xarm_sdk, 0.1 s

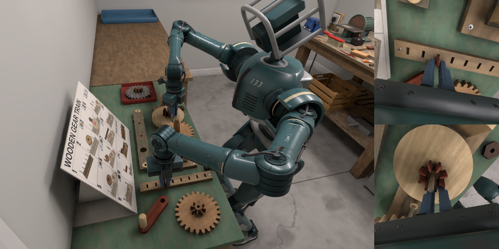R 389 -109 68, 1 0 -100, -72 -70 -1, 10. L 491 227 35, 0 0 -100, -100 0 0, 10. Base. Camera 569 712 694, -22 -74 -63, -97 25 4
right.set_servo_cartesian([388.9, -108.7, 67.7, -179.6, 0.0, -45.8])
right.set_gripper_position(77)
left.set_servo_cartesian([490.8, 227.4, 35.5, -179.8, -0.2, -90.1])
left.set_gripper_position(77)
base.move(0.0, 0.0, 0.0)

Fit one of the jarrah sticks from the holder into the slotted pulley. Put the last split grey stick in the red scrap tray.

right.set_servo_cartesian([389.1, -109.0, 67.9, -179.6, 0.0, -45.8])
right.set_gripper_position(0)
left.set_servo_cartesian([490.9, 226.4, 35.5, -179.8, -0.2, -90.1])
left.set_gripper_position(0)
base.move(0.0, -0.1, 0.0)
